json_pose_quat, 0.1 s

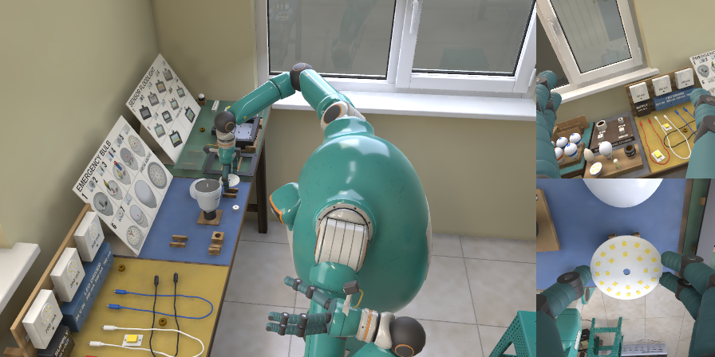R 405 -366 72, 1 0 -100, 0 -100 0, 67, tips 0 -42 146, 12 42 146, -12 42 147. L 112 422 419, 98 -13 12, -9 -94 -33, 126, tips 0 75 145, 12 -74 147, -12 -74 147. Base. Camera 25 1084 1244, 13 -77 -62, -99 -15 -2
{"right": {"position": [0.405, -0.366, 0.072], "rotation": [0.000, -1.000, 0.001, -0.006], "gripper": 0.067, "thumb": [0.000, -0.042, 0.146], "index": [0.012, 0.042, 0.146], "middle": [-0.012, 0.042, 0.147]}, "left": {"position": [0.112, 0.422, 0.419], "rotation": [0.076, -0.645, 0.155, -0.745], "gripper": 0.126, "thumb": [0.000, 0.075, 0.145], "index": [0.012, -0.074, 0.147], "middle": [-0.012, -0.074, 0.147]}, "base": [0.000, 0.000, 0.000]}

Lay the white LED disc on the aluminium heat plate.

{"right": {"position": [0.409, -0.355, 0.121], "rotation": [0.019, -1.000, 0.001, -0.003], "gripper": 0.052, "thumb": [0.000, -0.040, 0.145], "index": [0.012, 0.040, 0.146], "middle": [-0.012, 0.040, 0.147]}, "left": {"position": [0.112, 0.422, 0.418]}}
